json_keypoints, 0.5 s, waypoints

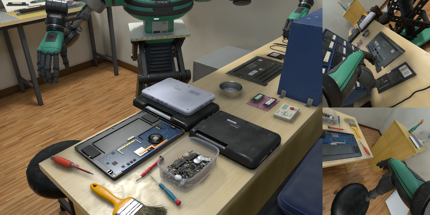R 439 -414 185, 1 0 -100, 97 -25 1, 96, tips 15 -12 123, 21 106 124, 4 106 125, -13 107 122, -28 104 102. L 84 658 133, 2 0 -100, -50 86 -1, 59, tips 15 -10 124, 24 -84 125, 6 -84 125, -10 -40 67, -22 -39 60. Base. Camera 1401 -221 584, -85 13 -51, 17 99 -2
{"right": {"points": [438.1, -414.0, 304.5, 383.3, -399.4, 183.9, 495.6, -428.3, 185.2], "thumb": [14.9, -12.0, 123.1], "index": [21.1, 105.6, 124.2], "middle": [3.9, 106.3, 125.3], "ring": [-12.6, 106.7, 121.6], "little": [-28.2, 104.4, 102.2]}, "left": {"points": [81.7, 657.8, 252.8, 64.4, 692.3, 132.5, 104.0, 624.0, 133.1], "thumb": [15.0, -9.9, 124.3], "index": [23.6, -83.6, 125.4], "middle": [5.9, -84.0, 125.3], "ring": [-9.9, -40.0, 66.6], "little": [-21.5, -39.0, 59.8]}, "base": [0.0, 0.0, 0.000]}

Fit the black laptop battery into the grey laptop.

{"right": {"points": [438.3, -413.5, 304.6, 383.5, -398.9, 184.0, 495.8, -427.8, 185.2]}, "left": {"points": [78.4, 670.1, 139.6, 60.4, 703.5, 19.1, 101.0, 635.7, 20.2], "thumb": [15.2, -10.1, 124.5], "index": [23.8, -84.2, 125.6], "middle": [5.9, -84.2, 125.3], "ring": [-10.0, -40.1, 66.7], "little": [-20.4, -39.0, 59.4]}, "base": [0.1, 0.1, 0.000]}
